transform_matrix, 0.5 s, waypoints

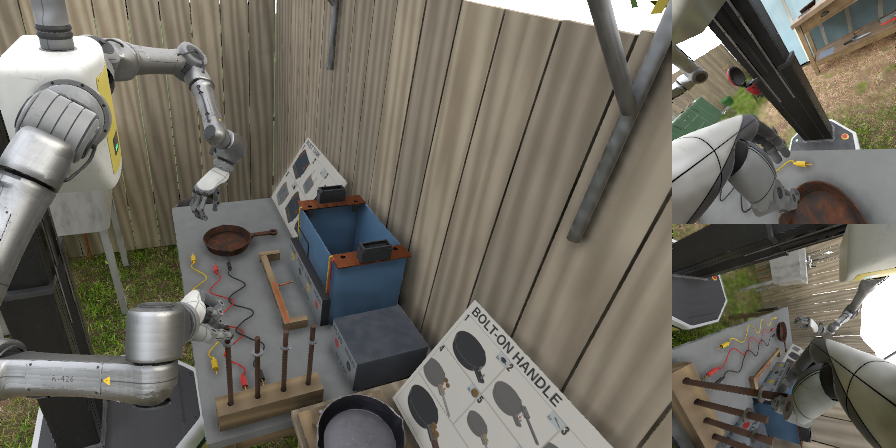R 296 -477 279, 69 12 -71, -17 99 0, 0, tips 17 39 133, 17 60 135, 7 47 71, -11 45 63. L 346 199 154, 0 0 -100, 82 57 0, 45, tips 14 -20 134, 25 -81 135, 6 -82 135, -11 -82 131. Base. Camera 216 -1111 918, 36 77 -52, 93 -37 9
right matrix: -0.700 -0.166 0.694 0.296 -0.118 0.986 0.117 -0.477 -0.704 0.000 -0.710 0.279; gripper: 0.000; thumb: 0.017 0.039 0.133; index: 0.017 0.060 0.135; middle: 0.007 0.047 0.071; ring: -0.011 0.045 0.063
left matrix: -0.572 0.820 -0.002 0.346 0.820 0.572 0.001 0.199 0.002 -0.001 -1.000 0.154; gripper: 0.045; thumb: 0.014 -0.020 0.134; index: 0.025 -0.081 0.135; middle: 0.006 -0.082 0.135; ring: -0.011 -0.082 0.131
base: 0.000 0.000 0.000

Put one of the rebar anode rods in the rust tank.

right matrix: -0.702 -0.105 0.705 0.324 -0.071 0.994 0.077 -0.440 -0.709 0.004 -0.705 0.384; thumb: 0.021 0.075 0.115; index: 0.025 0.024 0.114; middle: 0.007 0.048 0.068; ring: -0.011 0.046 0.061
left matrix: -0.572 0.820 -0.002 0.346 0.820 0.572 0.000 0.199 0.001 -0.001 -1.000 0.154
